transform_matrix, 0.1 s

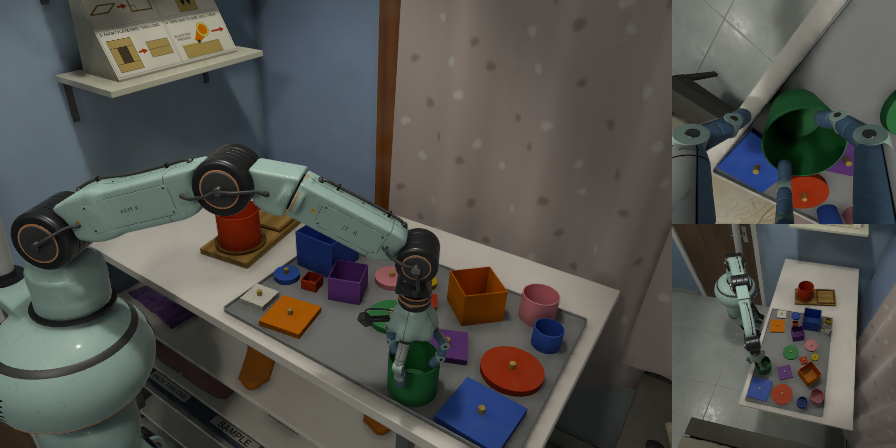R 312 -599 98, 0 0 -100, 98 18 0, 79, tips 0 -50 147, 40 24 146, -40 24 146. Base. Camera -370 -966 862, 67 54 -51, 62 -79 -2
matrix: -0.184 0.983 -0.001 0.312 0.983 0.184 0.002 -0.599 0.002 -0.001 -1.000 0.098; gripper: 0.079; thumb: 0.000 -0.050 0.147; index: 0.040 0.024 0.146; middle: -0.040 0.024 0.146
base: 0.000 0.000 0.000

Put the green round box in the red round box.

matrix: -0.183 0.983 -0.001 0.312 0.983 0.183 0.002 -0.599 0.002 -0.001 -1.000 0.097; gripper: 0.101; thumb: 0.000 -0.051 0.147; index: 0.055 0.028 0.146; middle: -0.055 0.028 0.146
